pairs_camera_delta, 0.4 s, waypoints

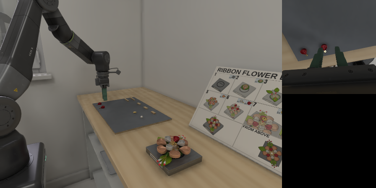R -210 21 945, 2 96 26, 34 24 -91, 30. Base. Camera 346, -1 -96 -27

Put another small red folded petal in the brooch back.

position x=-10 y=+25 z=+24 rotation rx=+0.4 ry=-1.0 rz=+0.0 | base forward=+0 left=+0 turn_left=+0.0
